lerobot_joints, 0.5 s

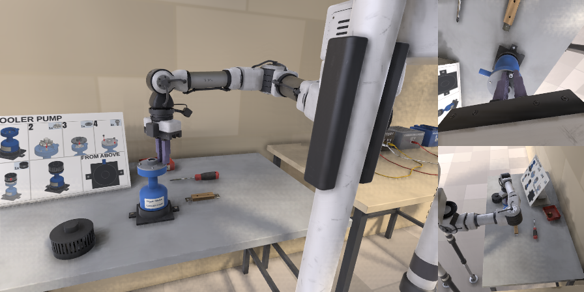R joints 14 98 -90 111 -82 87 -25, 585 311 181, 0 0 -100, -85 -52 0, 12. Torso joints 687. Base. Camera -93 407 441, 88 -36 -31, -36 -93 4
{"j1.pos": 13.7, "j2.pos": 98.1, "j3.pos": -89.9, "j4.pos": 110.9, "j5.pos": -82.2, "j6.pos": 87.3, "j7.pos": -24.5, "grip.pos": 11, "t1.pos": 686.6, "forward.pos": 0.0, "left.pos": 0.0, "turn_left.pos": 0.0}

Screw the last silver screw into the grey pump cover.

{"j1.pos": 13.6, "j2.pos": 95.6, "j3.pos": -88.3, "j4.pos": 110.7, "j5.pos": -83.9, "j6.pos": 89.9, "j7.pos": -92.8, "grip.pos": 11, "t1.pos": 686.6, "forward.pos": -0.1, "left.pos": 0.0, "turn_left.pos": 0.0}
